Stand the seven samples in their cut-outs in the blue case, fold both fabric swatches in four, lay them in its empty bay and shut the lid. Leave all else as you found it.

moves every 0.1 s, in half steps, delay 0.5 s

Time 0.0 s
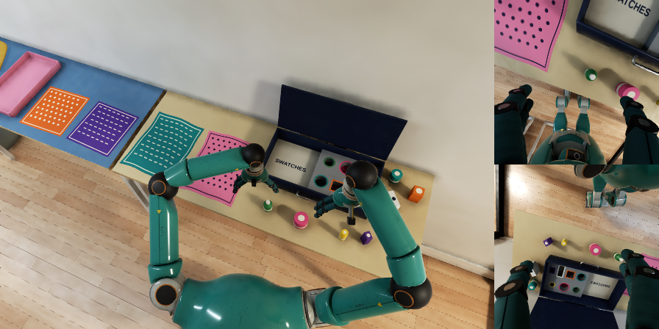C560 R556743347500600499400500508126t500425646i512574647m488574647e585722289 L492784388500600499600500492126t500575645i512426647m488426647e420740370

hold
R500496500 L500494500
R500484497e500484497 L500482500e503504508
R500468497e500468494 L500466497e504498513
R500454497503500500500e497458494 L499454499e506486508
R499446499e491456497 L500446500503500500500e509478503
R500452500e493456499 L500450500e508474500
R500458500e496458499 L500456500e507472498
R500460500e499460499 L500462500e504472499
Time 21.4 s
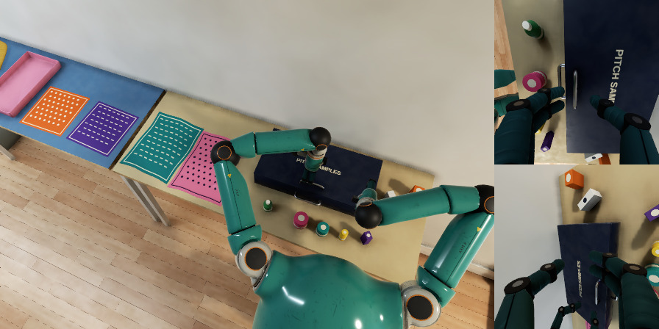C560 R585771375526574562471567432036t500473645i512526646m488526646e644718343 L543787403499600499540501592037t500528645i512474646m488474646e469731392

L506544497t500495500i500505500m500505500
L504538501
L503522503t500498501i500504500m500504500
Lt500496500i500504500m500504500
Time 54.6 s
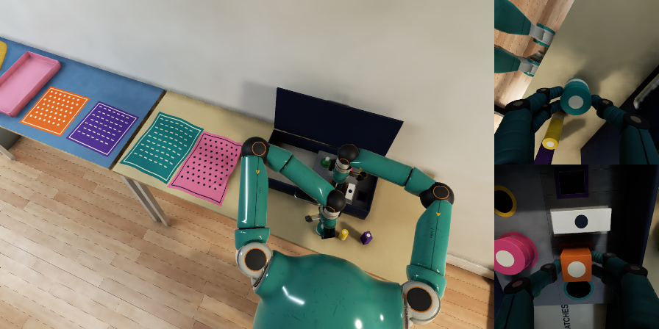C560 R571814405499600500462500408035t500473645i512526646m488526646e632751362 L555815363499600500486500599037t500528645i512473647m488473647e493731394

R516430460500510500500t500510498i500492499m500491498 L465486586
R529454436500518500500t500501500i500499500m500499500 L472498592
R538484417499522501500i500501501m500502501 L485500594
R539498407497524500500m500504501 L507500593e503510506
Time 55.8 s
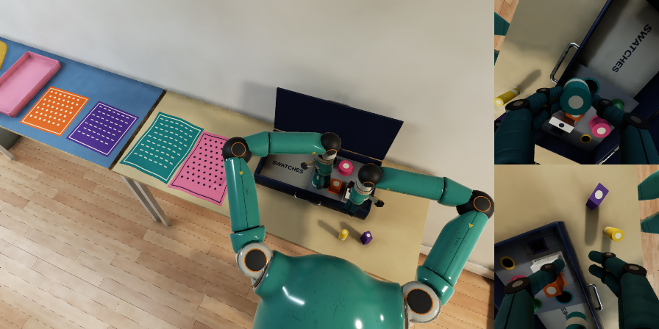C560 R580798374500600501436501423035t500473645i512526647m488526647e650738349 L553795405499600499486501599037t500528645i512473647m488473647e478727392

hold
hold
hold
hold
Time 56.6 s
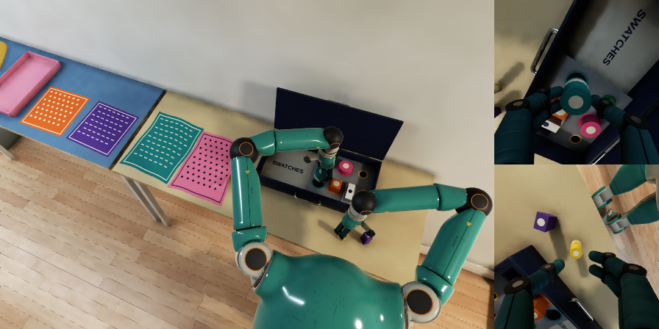C560 R573802356500600500421500438035t500473645i512526647m488526647e648736350 L556800412499600499486500599037t500528645i512473647m488473647e484731395

R501540501t500511500i500488500m500488500 L499530499
R500534500i500488500 L501528499
R500520500t500505500i500496500m500496500 L501526501
Rt500503499i500497499m500497499 L500526500
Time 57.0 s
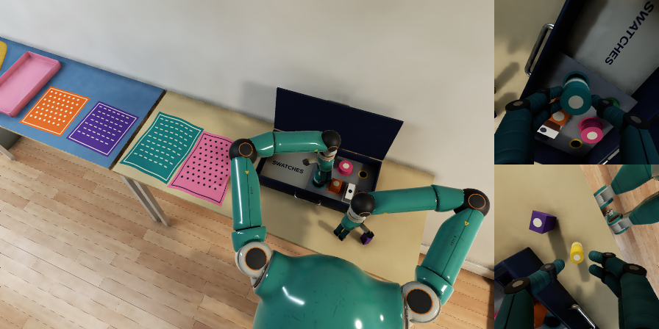C560 R574808356500600500421500438035t500473645i512526647m488526647e648739351 L556806413501600500487500599037t500528645i512473647m488473647e483734395

Rt500507497i500495498m500495498 L500526500
R500502500t500510496i500492497m500492497 L500524500
L499514501
Rt500510497i500492498m500492498
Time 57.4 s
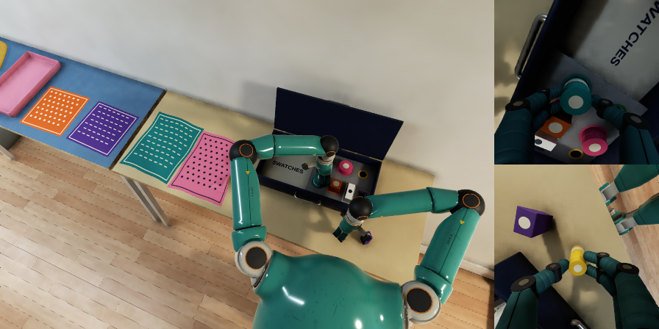C560 R574816356500600500421500438019t500481645i512517647m488517647e648744352 L556812412502600500487500599037t500528645i512473647m488473647e483737396

Ri500492498
hold
hold
hold
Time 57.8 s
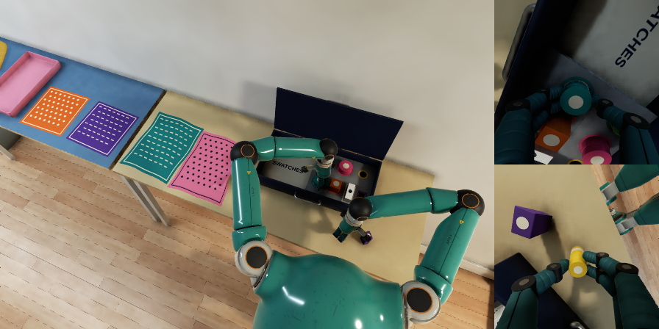C560 R574816356500600500421500438017t500482645i512517646m488517646e648744352 L556818412502600500487500599037t500528645i512473647m488473647e484740397

R500468500 Lt500494498i500504499m500504499
R500436500 Lt500499500i500501500m500501500
R503412503 Lt500502500i500498500m500498500
R509404508499502499500 L500496500t500503500i500497500m500497500
R529416531499504499500 L500474500t500504500i500496500m500496500
R549442553500506500500e533476463 L501446499t500500499i500499500m500499500
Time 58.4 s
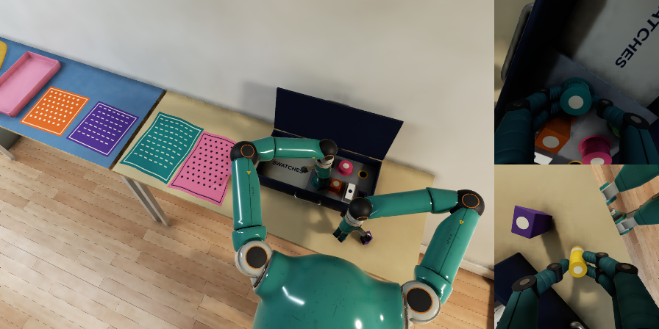C560 R574815356500600500421500438017t500482645i512516647m488517647e648743352 L556818413502600500487500599037t500528645i512473647m488473647e483740397

R565470568500506500500 L507424490t500501500
R572490575500506500500 L515420478t500499500e508452486
R568500582500508500500 L530444454499498501500e522460488
R558500589501508499500 L544474431497496503500
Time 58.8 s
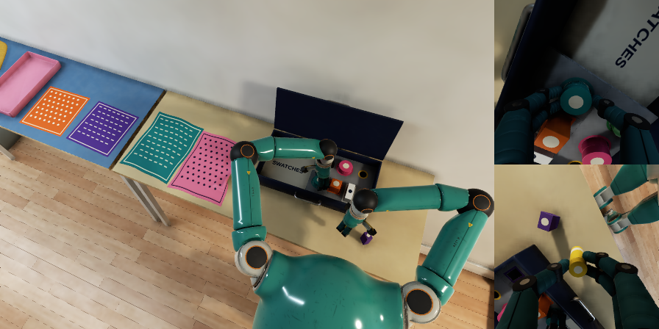C560 R575799357500600500421500439017t500483645i512517647m488517647e649735348 L556817412502600500487500599041t500530646i512471647m488472647e483740397

R546500597501508499500 L551494421500496503500
R534500600501508499500 L554498418500496503500
R520500603501508499500 L554500418499496501500
R510502604501508499500 L554500418499496501500
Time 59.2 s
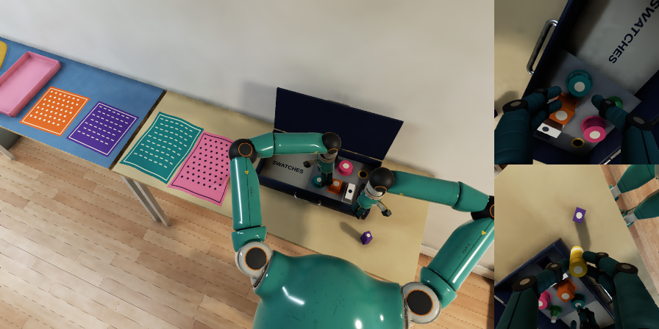C560 R588790370499600500419499442017t500483645i512517647m488517647e657733341 L557803410502600500487500599044t500531645i512470647m488470647e483732395

R505506605501508499500 L554500418500496500500
R506510597501508499500 L554500418500496500500
R508522575 L552500417499496499500
R508530549 L554500418499496499500
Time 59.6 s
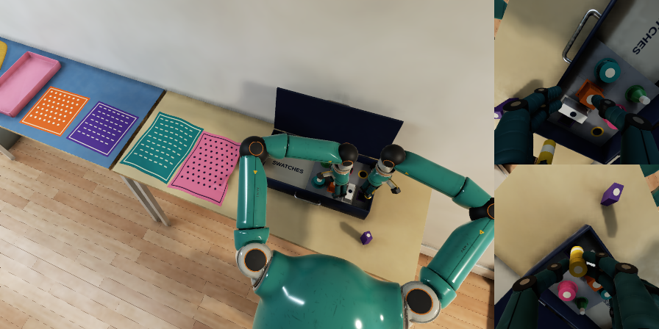C560 R599790394499600499415499448017t500483645i512517647m488517647e654738345 L569799392500600500483500599043t500531645i512470647m488470647e497727393

R505522524 L552502420500496500500
L549504423500496500500
R499500501 L540512438e555496472
L526520458
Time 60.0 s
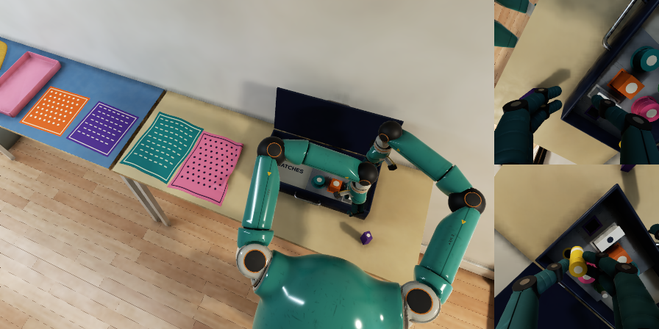C560 R601791413499600499412499452017t500483645i512517647m488517647e644740353 L579800376499600500480500598043t500531645i512470647m488470647e508726390

L511516480
L503508494
hold
hold
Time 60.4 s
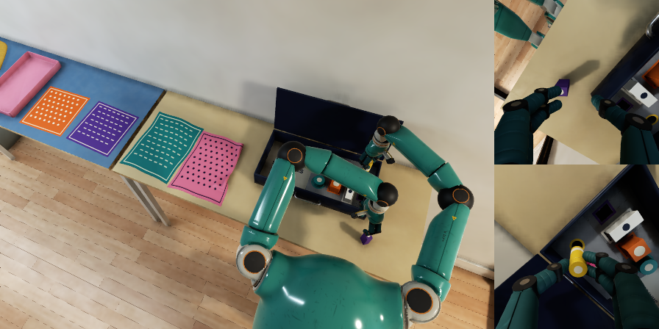C560 R602796420499600499412499453017t500483645i512517647m488517647e641743356 L590800358499600500477500597043t500531645i512470647m488470647e522724384

R500522500500500503500 L501520501500498500500
R500544500501500504500 L503542503
R503548500 L503548503500498500500
R501536501500500503500 L501542501t500496500i500504500m500504500
